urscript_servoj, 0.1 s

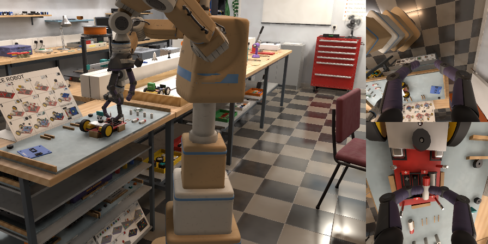R joints 95 21 -130 98 -46 -17 -163, 438 -217 55, 29 1 -96, 80 -55 23, 8, tips 0 -15 130, 0 10 130. L joints 139 47 -121 128 -75 29 37, 308 308 301, 0 -1 -100, 63 78 0, 31, tips 0 24 146, 0 -23 147. Torso joints 610. Base. Camera 182 1412 588, -6 -95 -32, -100 6 2
servoj([1.6552, 0.3717, -2.2761, 1.7106, -0.8054, -0.2938, -2.8362]) # right
rq_move(238) # right
set_thumb([0.000, -0.015, 0.130]) # right
set_index([0.000, 0.010, 0.130]) # right
servoj([2.4301, 0.8122, -2.1175, 2.2278, -1.3123, 0.5079, 0.6485]) # left
rq_move(193) # left
set_thumb([0.000, 0.024, 0.146]) # left
set_index([0.000, -0.023, 0.147]) # left
set_torso([0.610])
set_base([0.000, 0.000, 0.0000])

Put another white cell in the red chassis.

servoj([1.6428, 0.3773, -2.2813, 1.7095, -0.7871, -0.3124, -2.8458]) # right
rq_move(255) # right
set_thumb([0.000, -0.010, 0.127]) # right
set_index([0.000, 0.002, 0.126]) # right
set_index([0.000, -0.024, 0.147]) # left
set_base([0.000, 0.000, 0.0003])
